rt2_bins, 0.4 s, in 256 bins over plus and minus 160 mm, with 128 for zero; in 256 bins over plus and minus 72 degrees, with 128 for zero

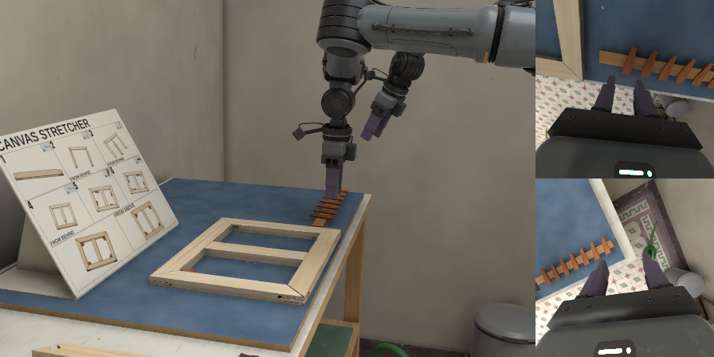R 578 -210 181, 42 3 -90, 8 -100 0, 60. L 518 93 92, 2 1 -100, 35 -94 0, 34. Base. Camera -166 1288 460, 57 -78 -24, -81 -59 1

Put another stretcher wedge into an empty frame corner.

0 128 128 128 128 128 128 93 128 123 127 128 129 128 170 128 128 128
